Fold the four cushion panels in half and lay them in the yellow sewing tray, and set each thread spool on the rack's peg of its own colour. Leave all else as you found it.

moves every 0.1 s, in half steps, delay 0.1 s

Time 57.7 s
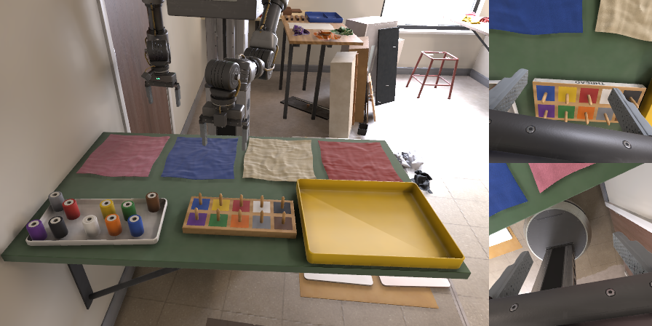C534 R422638564500600500402500522110e406605637 L489625459500600500598500478110e516584531

hold
B500500502
B500500508
B500500517
B500500526
L504500500 B500500534
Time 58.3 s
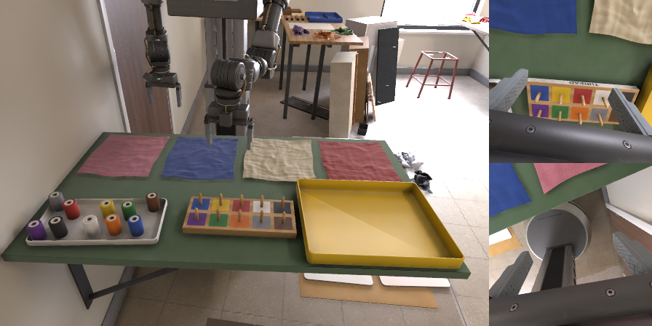C534 R423638563500600500402500520110e406605635 L492625459500600500598500480110e518584531

B500500541
B500500548
R502500500 B500500555
L502500500 B500500561
B500500565
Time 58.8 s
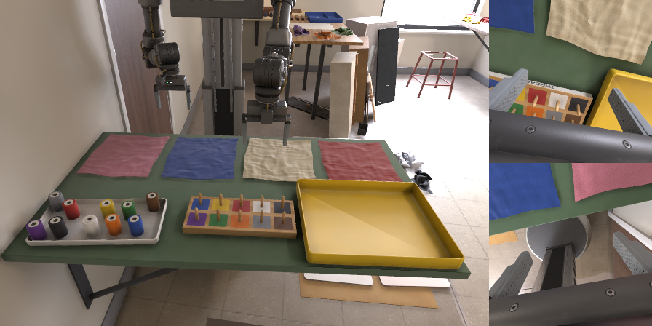C534 R436638553500600500400500501110e404605623 L523625465500600500600500499110e532585539

B500500570
B500500574
B500500577
B500500581
B500500581
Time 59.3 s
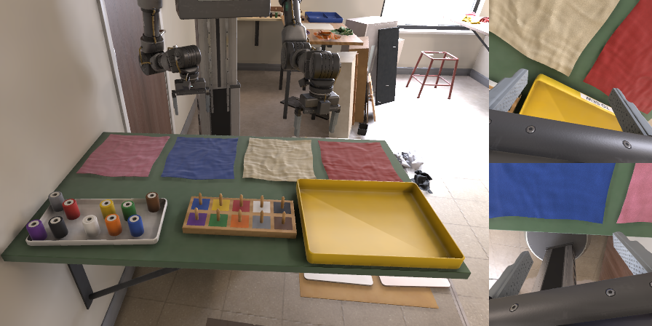C534 R456638544500600500404500473110e406605603 L564625483500600500596500527110e552585557

R502498500 B500500582
B500500583
R500500500 B500500582
B500500578
B500500575
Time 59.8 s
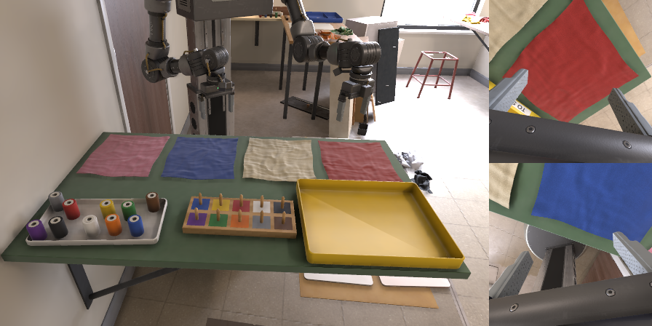C534 R478638541500600500415500447110e415605581 L599625513500600500585500553110e568585582

B500500572
B500500568
B500500563
B500500558
B500500549
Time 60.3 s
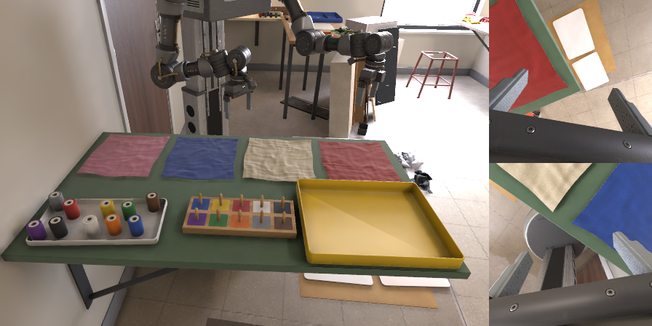C534 R501638544500600500434500425110e428605566 L625625552500600500566500575110e574585608

B500500543
L498498498 B500500536
B500500529
B500500520
R498500500 L498500498 B500500512
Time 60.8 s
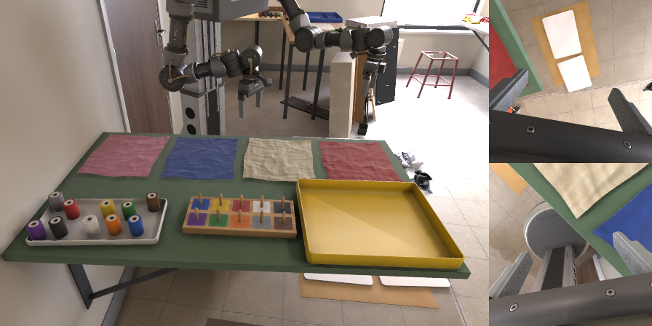C534 R511638548500600500445500416110e437605559 L633625573500600500555500584110e575584622

B501500502
R498500498 B507500490
L500500498 B517500475
L503502494 B528499461
R505502495 L505506491 B537498449
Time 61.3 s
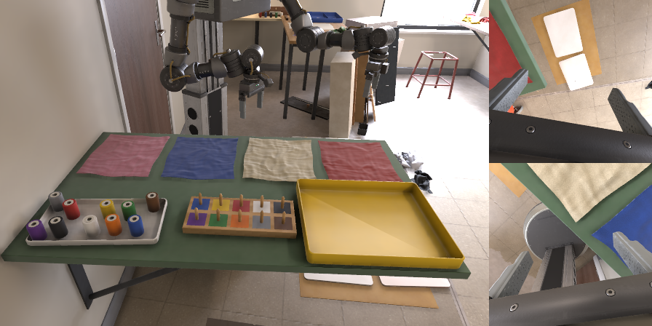C534 R512637545500600500442500418110e439605557 L634624566500600500558500582110e578584619

R503502494 B545498439
B550497434
L498500498 B553497429
L496498498 B553497429
B551497431
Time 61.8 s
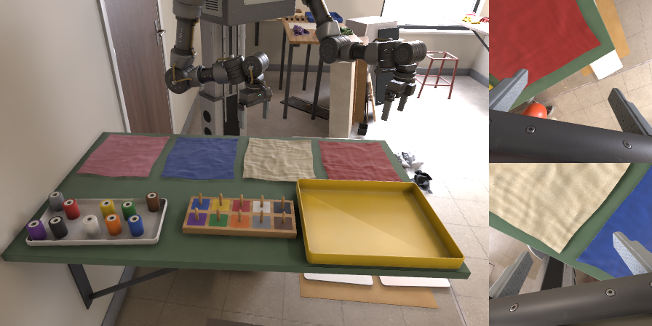C534 R513638521500600500424500435110e444605553 L637625511500600500576500565110e594584580

B546497436
B541497444
B533498457
L499496506 B523499471
B512499485
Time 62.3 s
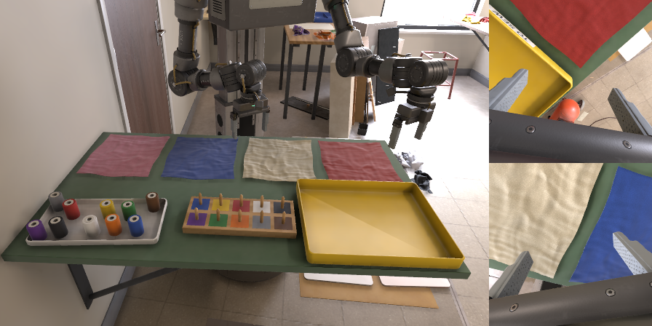C534 R509638501500600500412500453110e449605547 L628625465500600501588500547110e601584540

R501498506 L503496510
hold
hold
hold
hold
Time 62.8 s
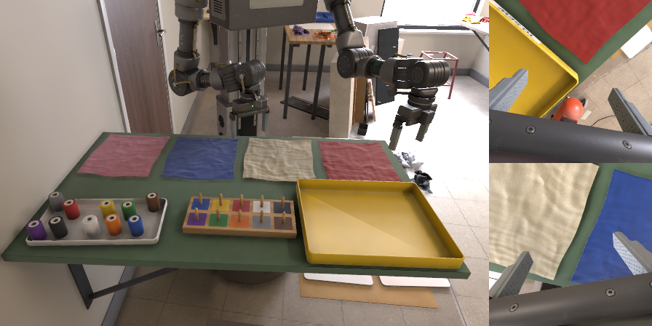C534 R509638501500600500411500454110e450605546 L627625464500600500589500546110e601584535

R500500498
hold
hold
hold
hold
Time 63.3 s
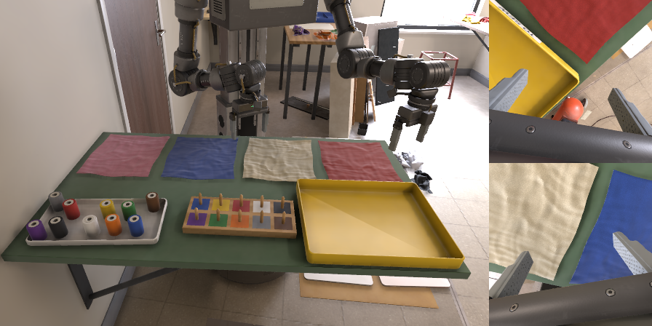C534 R509638501500600500411500454110e449605546 L627625463500600500589500546110e601584535

hold
B500500505
B500500518
L502500502 B500500536
L503500504 B500500552
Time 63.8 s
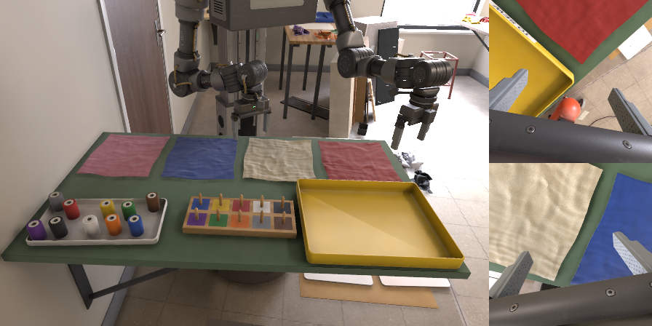C534 R511638500500600500413500451110e450605545 L631625467500600500587500549110e602584537

B500500560
R504500500 L504500502 B500500559
B500500553
B500500538
L496498498 B501500521
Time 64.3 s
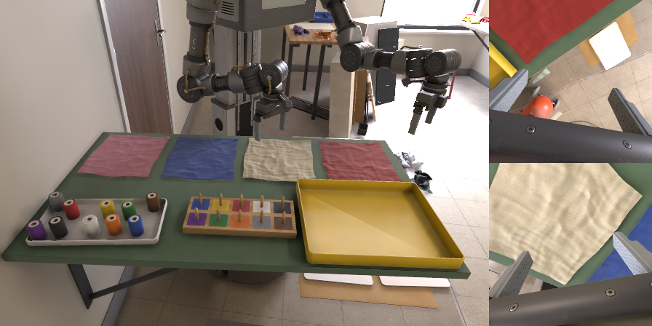C534 R527638501500600500424500435110e459605532 L651625492500600500576500565110e609585556

R496500500
L497500496
hold
hold
hold
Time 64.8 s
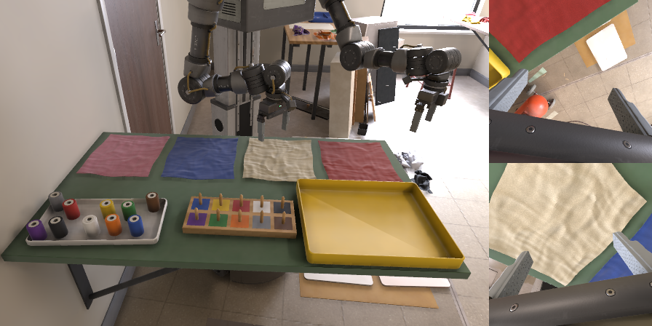C534 R530638501500600500426500432110e461605530 L654625496500600500574500568110e610584559

R502500500498500498500 L500504500498502498500
R506504497496500498500 L498510498498504498500
R509506495495498495500 L496516498497508496500
R511506493493498493497 L498518498495510495497
R513506493491498493500 L498524498495512493500
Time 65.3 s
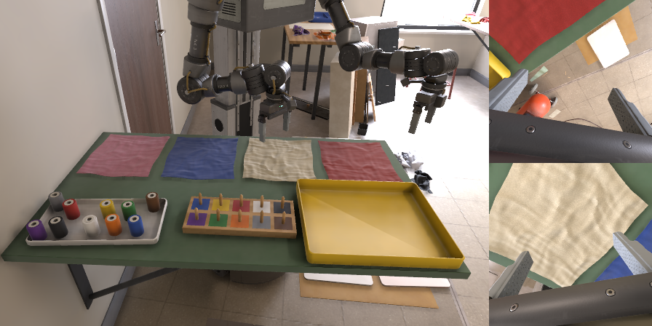C534 R531638501502600497427500432110e460605529 L653627496502600498576500565110e609585560

R515508492491498491494 L496528498493512491494
R520510488489498491500 L495532495493514491500
R522510488487498488500 L495534495491518489500
R525510489484496486500 L495534495490520487500
R527510489484496486495 L495534495490522487495
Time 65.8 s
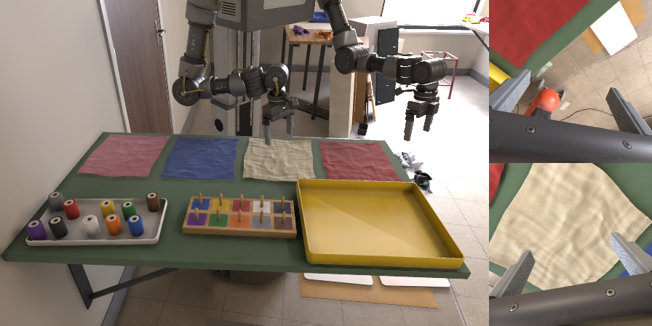C534 R536641498511599487428499431104e456605523 L652635495509599491584497554104e607589565

R529508491486496486500 L493526495489524489500
R531506494488494486497 L491520495491526489497
R529504495491490491500 L490512497493530491500
R529502497496488498497 L488510499497536496497
R530502500498486502500 L488506501500538498500
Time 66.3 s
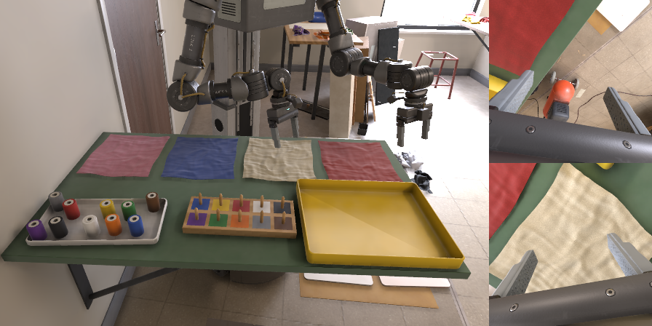C534 R543642496521595477432498427093e454602505 L650640494515597481594492534093e605594572

R530502502498486502497 L486506502500540498497
R528502499498486502500 L488506503500538498500
R528504499500488502497 L486506500500538498497
R529502497500488502500 L486504498502538496500
R530502500498486502500 L484506500502540496500
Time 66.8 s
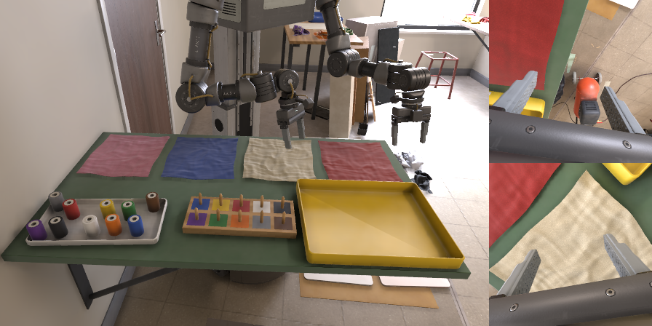C534 R550643496522595479441496419087e461604507 L647642494510597477599490501087e602595572

R530502500498486502500 L486504500500540498500
R530502500498486502495 L486504500500538498495
R530502500498488502500 L486504500500538498500
R532500500498488502497 L484504502502538498497
R530502500498486502500 L484504502502538498500
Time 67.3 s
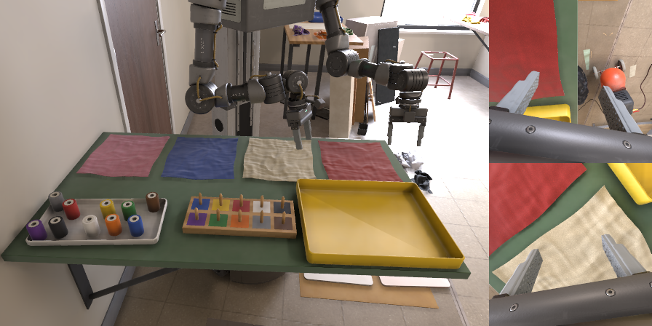C534 R558644496523595479451493413079e469606508 L643643494504597475594488467079e601595571

R530502500500486502497 L484504500500540498497
R530502502500488502500 L486504502500540498500
R532500502498488502497 L486502502500538498497
R532500502498486502500 L486502502500538498500
R532502502498486502497 L484502502502538498497
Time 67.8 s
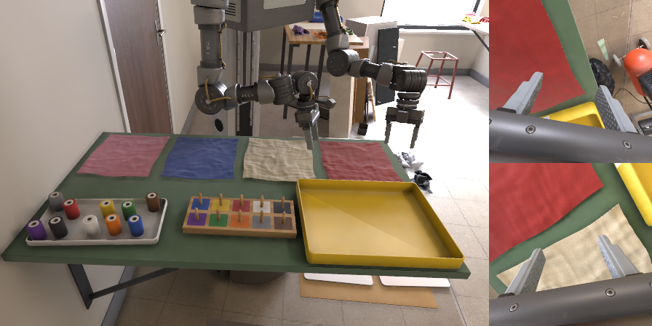C534 R566644496523595481461491408073e477607509 L639644495498597476577486437073e600594568

R534502504498486502500 L481502504502538498500
R534500504498486502497 L483502504500538496497
R534500504498488500500 L483502504500540498500
R532500504500488502497 L483502504502540498497
R534500504500486502500 L483502504502538498500
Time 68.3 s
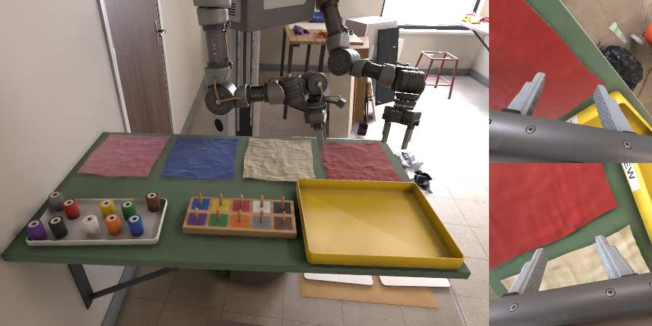C534 R574645497524595482473489404064e485606509 L635644496492597478551485415064e601592566

R536500506498486502500 L481502504500538498500
R534500506498488502500 L483500504500538498500
R532500506498488502496 L483500504500536498496
R530500506500488502500 L483500504502532498500e489496489
R527500507498490500500 L485500504502530498500e483500492
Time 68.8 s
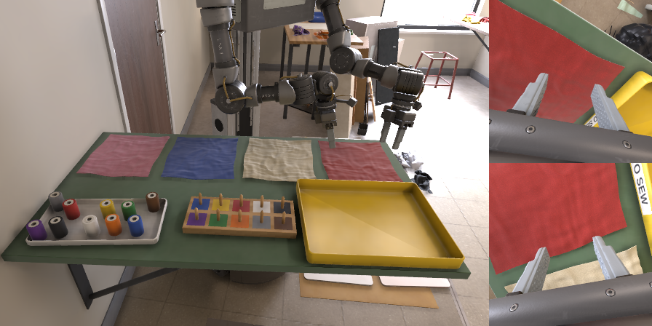C534 R583645498524596484484487402060e493606509 L631645497487598482521485403060e601590562

R525498507498492500500 L487500505500526498500e483502494
R520500504500492502497 L490500503500524498497e485502494
R518500504500492502500 L490502503500520498500
R516500504500494500500 L492500503500516498500
R514500504498496500500 L494500503500514500500
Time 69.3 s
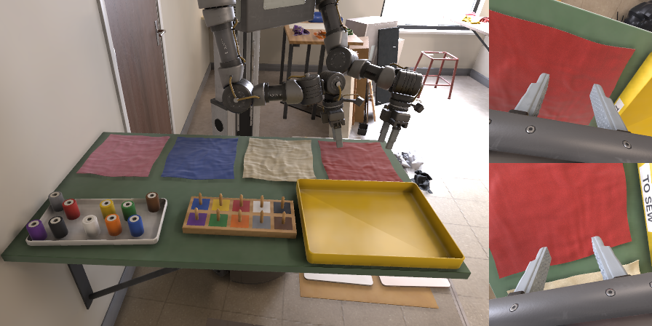C534 R588645500525596485491486401057e499605509 L628645497486598486499486401057e597590561

R510500503 L496498502500510500500
R504500502500498500500
L498500500
hold
R500500500
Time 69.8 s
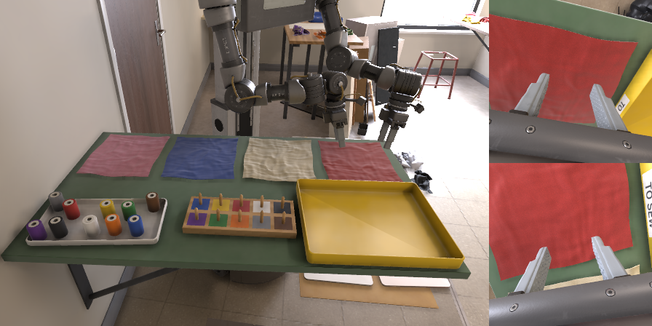C534 R590645500525596485493486401057e501604509 L627645498485598487493486401057e597590560

hold
R500506500502500500500 L500508502502500500500
R500520502504500500500 L502520504506500499500
R502534504508500499500 L503534504508500499500
R501544506510500499500 L505544507510500499500
R501550506512500499500 L503550508512502499500
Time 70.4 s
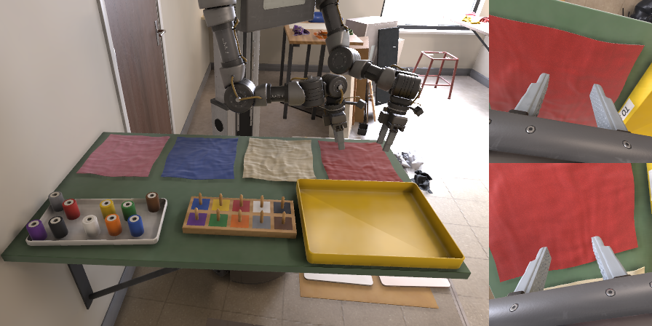C534 R590648501525596488493489401057e501604509 L627648498485598490493489401057e600590562

R501552506512500499500 L503552508512500499500
R499548506510500499500 L503548508510500499500
R500540504508500499500 L503540508508500499500
R500528504506500499500 L503526506506500499500
L502512502
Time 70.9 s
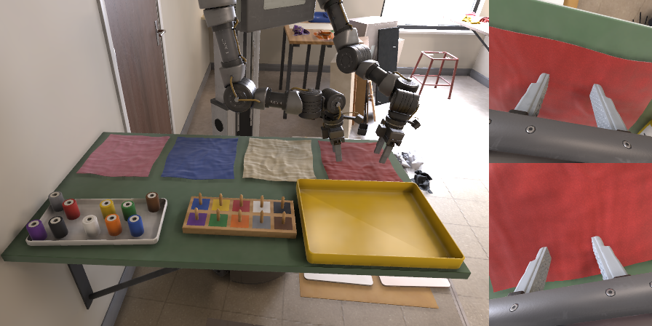C534 R590660502525597497493498400057e500605511 L628661500486599500493499400057e609588564

hold
hold
hold
R500500500
R502502498 L500504500
R502504498 L498506500
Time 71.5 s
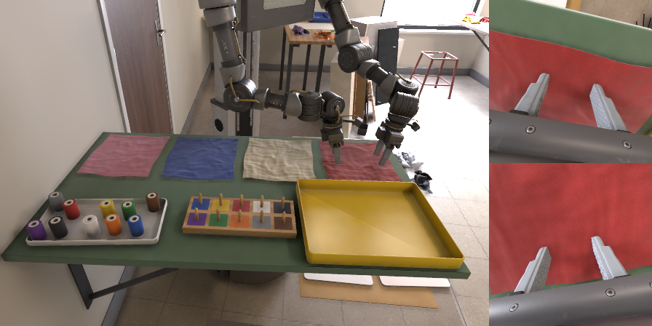C534 R590662502526597498493500400057e500605511 L628662501486599501493500400057e610587563

R502506500 L500506502
L498504502
R502504500 L498506502
R502506500 L498506500
R500506500 L500506500
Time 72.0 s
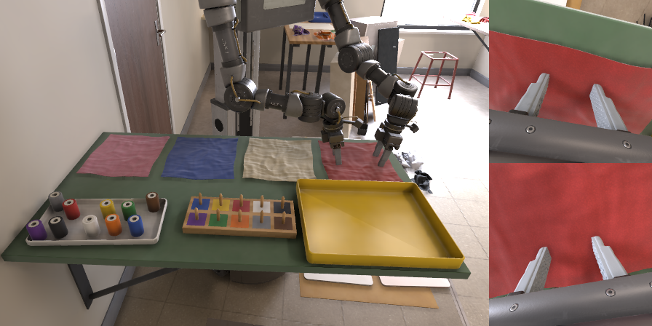C534 R591663502526597498493500400057e501604511 L628664501486599501493500400057e610588564

R500506500 L500506498
R500506500 L500506500
R502506500500500500497 L500508500500500500497
hold
hold
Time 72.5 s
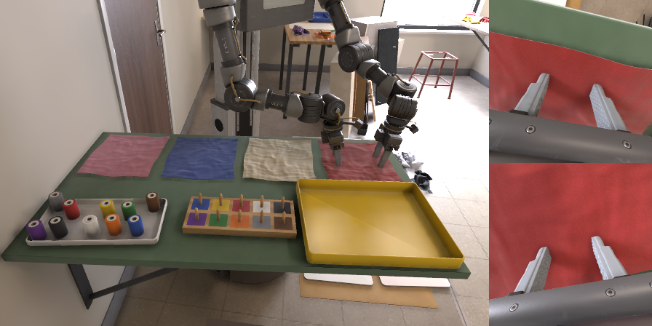C534 R591664502526597498493500400057e501604510 L628665501486599501493500400057e610587564

hold
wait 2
R500506498500500500495 L500506502502500502494
hold
R500506498
L500506502500500500500
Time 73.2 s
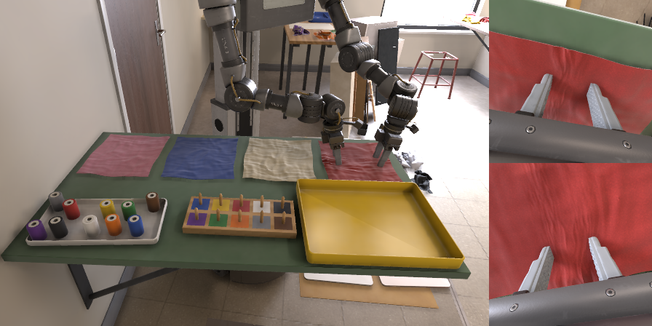C534 R591664502526597498493500400050e501604510 L628665501486599501493500400049e611587563

R500506498500500500493 L500506502500500500495
hold
hold
hold
R500506500500500502495 L500506500500500500493
hold
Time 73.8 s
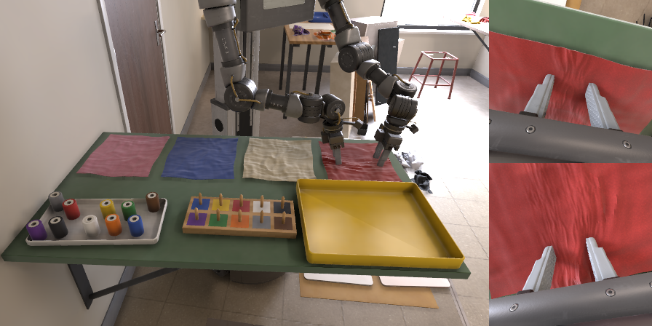C534 R591664502526596498493500400043e501604510 L628665501486599501493500400044e610587564

hold
hold
R500506498500500500494 L500504500502500500495
hold
L500506500
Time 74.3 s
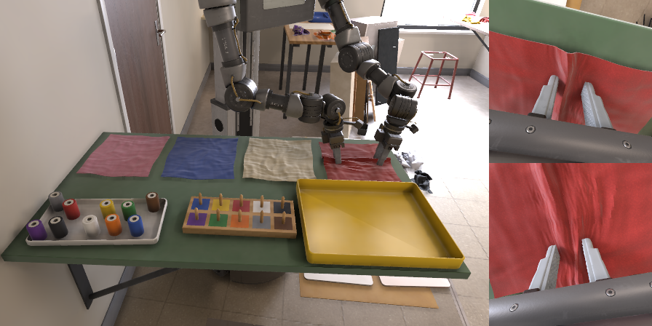C534 R591664502526597498493500400032e502604510 L628665501486599501493501400033e610587563

hold
R500506500500500500494 L500506502500500502494
hold
L500506502
hold
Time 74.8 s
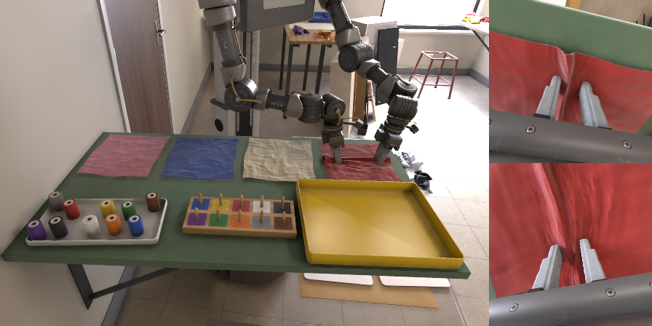C534 R591664502526597498493500400027e501604510 L628665500486599501493500400027e611587563

R500508500500500502494 L500506502500500500494
hold
R498506500
hold
R498508500500500500494 L500506502502500500494
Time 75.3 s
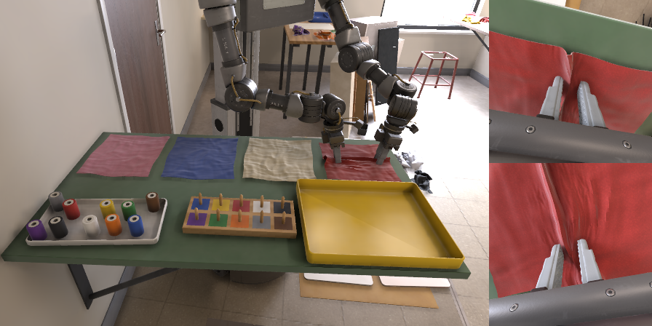C534 R591664502526597498493500400021e502604510 L628665501486599501493500400021e610587564

hold
hold
hold
R498506500502500502494 L500506502500502500494
hold
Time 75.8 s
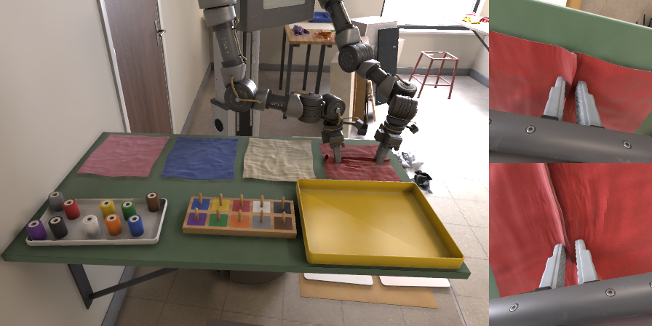C534 R591664502526596498493500400015e501604510 L628665501486599501493500400016e610587563

R498508498
hold
R498508498500500500497 L500506500500500502497
hold
R498508500500500502504 L500506496500500500504
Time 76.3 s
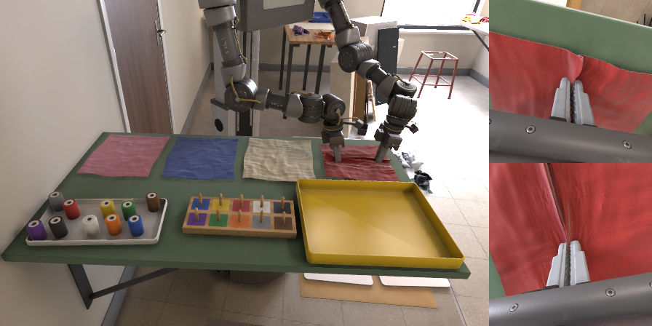C534 R591664502527596498493500400004e501604510 L628665501486599501493500400004e610587564

hold
R498506500500500502495 L500506496500500500495
L500504498
R500508500
hold
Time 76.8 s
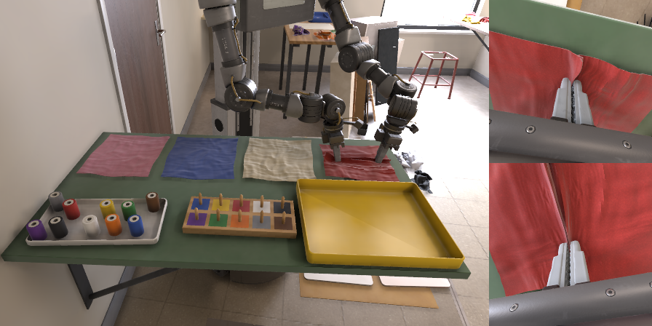C534 R591664502526596498493500400002e501604510 L628665501486599502493501400002e611587563

L500506498
R498506498
hold
R498508498
hold
hold
L500504498
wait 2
Le508494497
Le523484493
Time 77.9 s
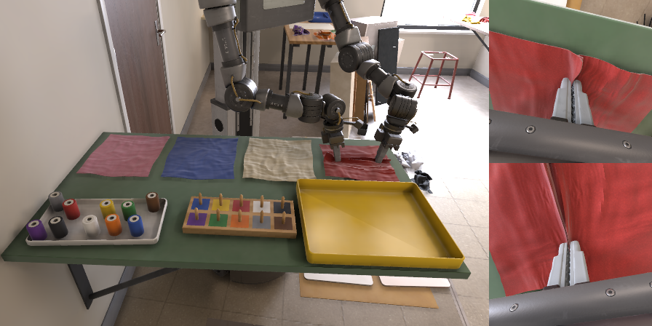C534 R591664502526597498493500400002e501604510 L628665501486599501493500400002e610587564

Le534474488
Le536470484
L498504498e534468484
Le530468481
Le526468481
